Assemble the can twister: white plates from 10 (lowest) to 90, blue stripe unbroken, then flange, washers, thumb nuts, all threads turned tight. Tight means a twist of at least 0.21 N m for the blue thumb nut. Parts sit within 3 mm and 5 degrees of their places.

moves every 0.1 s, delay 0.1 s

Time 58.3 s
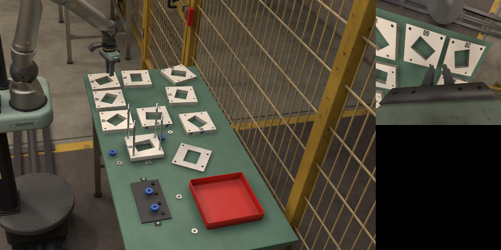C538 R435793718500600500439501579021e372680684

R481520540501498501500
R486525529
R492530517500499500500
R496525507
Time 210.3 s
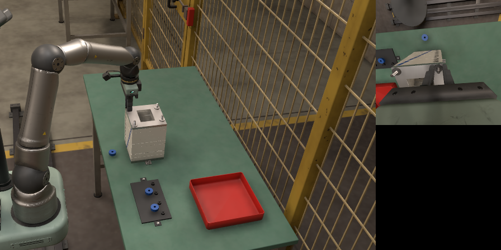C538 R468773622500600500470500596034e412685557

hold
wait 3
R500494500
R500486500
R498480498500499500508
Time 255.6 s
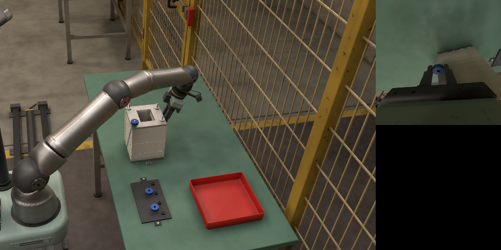C538 R504786635465593496512500401028e461723573

R501448501
R499450499
R491458492500499501500
R484469486500498501500
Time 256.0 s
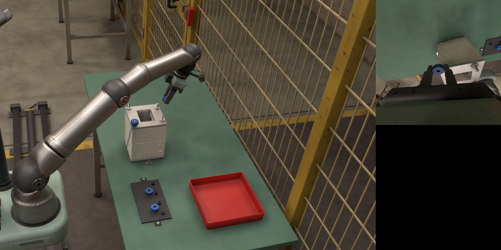C538 R502764634464593496513500401028e459721573

R482485482500498500500
R484501483
R489510489500499500500
R495511496
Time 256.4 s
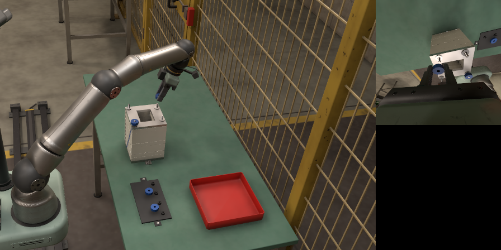C538 R495762627465593495515501401028e453708565

R499508499
hold
hold
hold
hold
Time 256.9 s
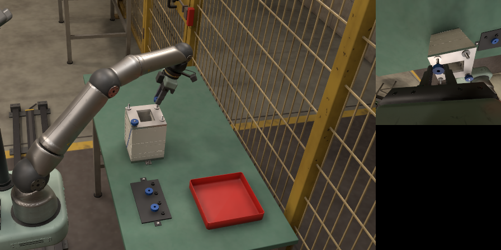C538 R495764627465593495515501401028e453707565

R500502501
R500504501
R500507501
R500510500
R500511500
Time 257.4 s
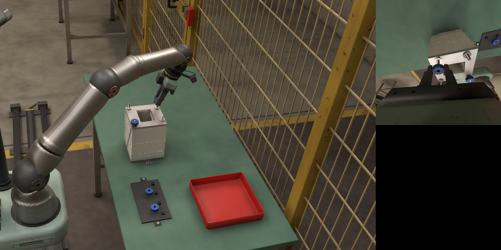C538 R495767627465593495515500401028e453708565

R500509500
R500505500
hold
hold
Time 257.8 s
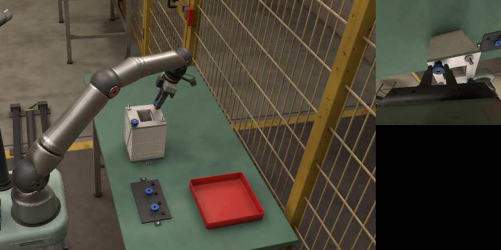C538 R495769627465593495515500401028e454708565

R500501500500500500515
hold
hold
hold
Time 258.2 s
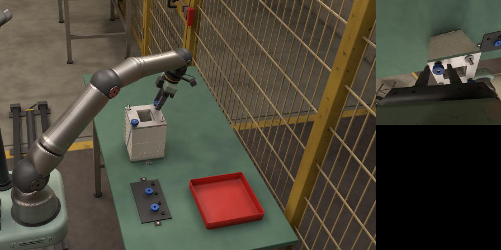C538 R495770627464593495515500401043e454708565

R500500500500499499500
R500500500500497496500
R501500500501495493500e488490500
R501500500502493490500
R500500500503492487500
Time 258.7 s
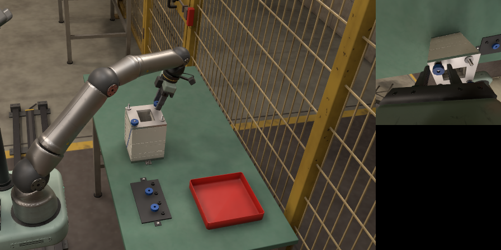C538 R496770627472596494521500402043e449704565

R501500500504491486500
R501499500504491487500
R501500501504493489500
R500499500503494491500
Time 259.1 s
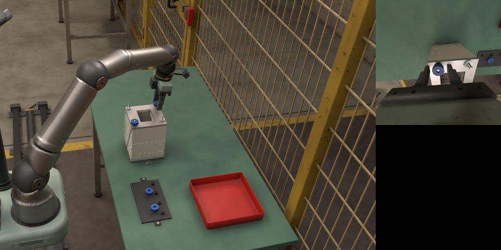C538 R496770627492600497534500406043e441697560

R500499500502496494500
R500500501501500497460
R501501500501504499460
R500501500500517500461
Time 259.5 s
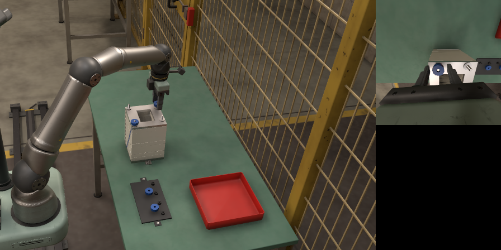C538 R496770627500600500536500407027e439695559

R500501500500537500500
R500501500500550500500
R500501500500554500500
R500501500500554500500
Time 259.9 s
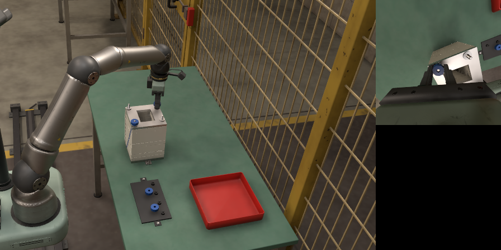C538 R496770627500600500478500402027e436694561

R500501500500554500500e491501509
R500501500500554500500
R500501501500554500500
R500501501500555500500
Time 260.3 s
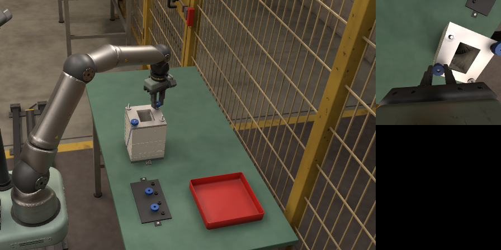C538 R496770627500600500413500451027e433695564

R501501501500554500500
R501501501500554500500
R501501501500554500500
R501501501500555500500e492503510
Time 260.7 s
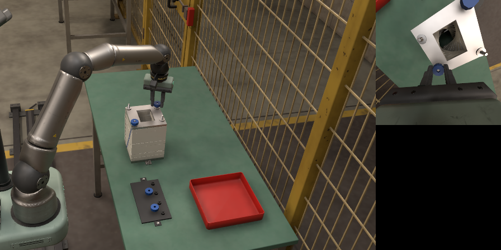C538 R496770627500600500405500532027e430695567

R501501501500555500500
R501501501500554500500
R501501501500554500500
R501501501500554500500
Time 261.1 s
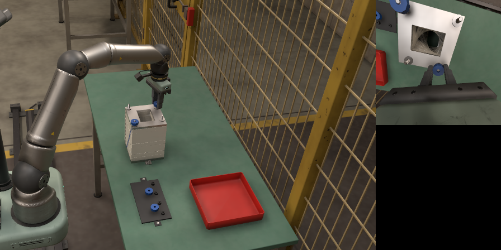C538 R496770627500600500460500592027e427696571

R502501500500554500500e492504511
R502501500500554500500
R501501500500554500500
R501501500500554500500
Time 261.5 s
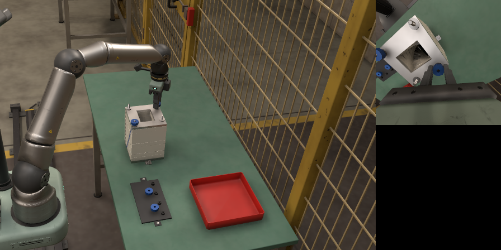C538 R496770627500600500541500591027e423698575

R501501500500554500500
R501501500500555500500e491507512
R501501500500555500500
R501501500500554500500
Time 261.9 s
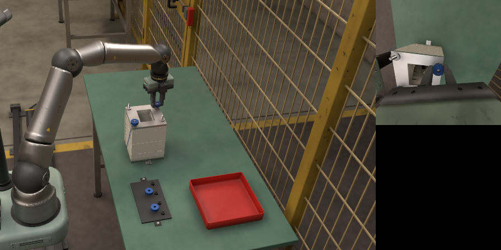C538 R496770627500600500595500530027e419700580

R501501499500554500500
R501501499500542500500
R501501500500519500500
R501501500500504500500
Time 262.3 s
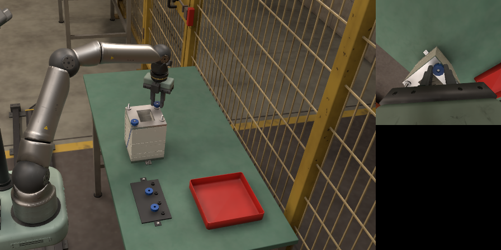C538 R496770627500600500593500463027e417703583

hold
hold
R501501500500497500512
R501500500500491500500
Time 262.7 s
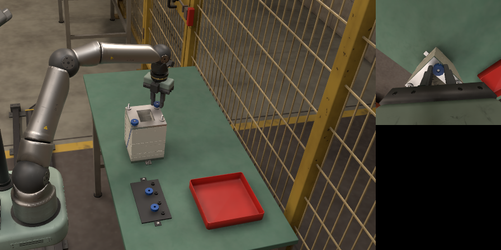C538 R496770627500600500593500462027e417703583

R500500500500472500500
R499500499500454500500e505495492
R500500499500447500500
R500500501500446500500
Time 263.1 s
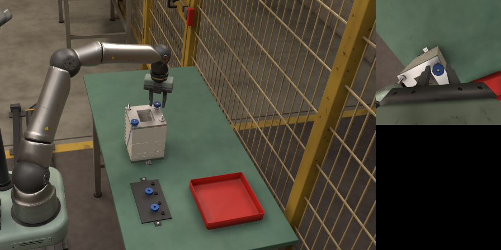C538 R496770627500600500599500511039e420701579

R500499500500446500500
R500500500500446500500
R500500500500446500500
R500500500500446500500
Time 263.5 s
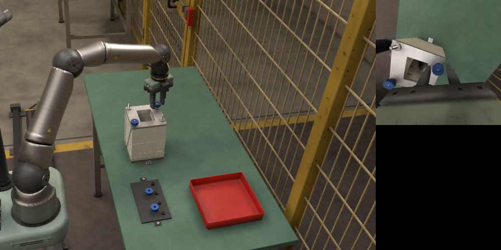C538 R496770627500600500558500582039e423698574

R500500500500446500500e506496493
R500500500500446500500
R500500500500446500500
R501500499500446500500
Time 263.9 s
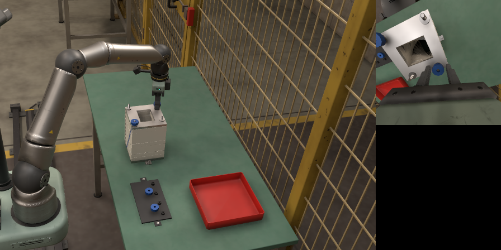C538 R496770627500600500478500598039e427696571

R500500500500446500500
R500500500500446500500
R500500500500446500500e506499494
R500500500500446500500
